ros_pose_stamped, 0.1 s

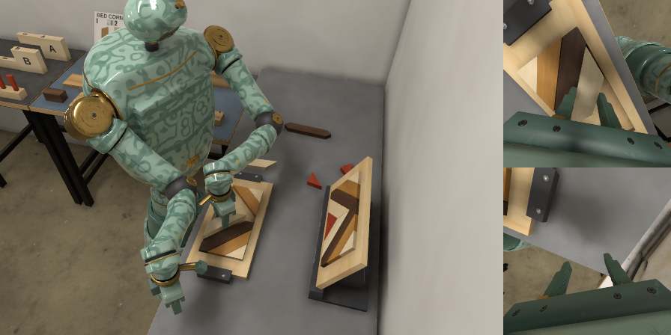R 426 -363 95, -1 0 -100, 89 -45 -1, 60. L 340 -79 63, 0 -1 -100, -94 35 0, 38. Base. Camera 867 -592 1063, -43 54 -72, 78 62 0
right_pose: {position: {x: 0.4256, y: -0.3627, z: 0.0949}, orientation: {x: -0.852, y: -0.524, z: 0.007, w: 0.001}}
right_gripper: {position: 0.0603}
left_pose: {position: {x: 0.3395, y: -0.0788, z: 0.0630}, orientation: {x: 0.569, y: -0.822, z: 0.003, w: 0.003}}
left_gripper: {position: 0.0382}
base: {forward: 0.0000, left: 0.0000, turn_left: 0.000}

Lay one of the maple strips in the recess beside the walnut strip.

right_pose: {position: {x: 0.4256, y: -0.3625, z: 0.0949}, orientation: {x: -0.852, y: -0.524, z: 0.007, w: 0.001}}
left_pose: {position: {x: 0.3386, y: -0.0788, z: 0.0555}, orientation: {x: 0.566, y: -0.825, z: -0.002, w: 0.003}}
left_gripper: {position: 0.0323}
base: {forward: 0.0001, left: 0.0002, turn_left: 0.000}
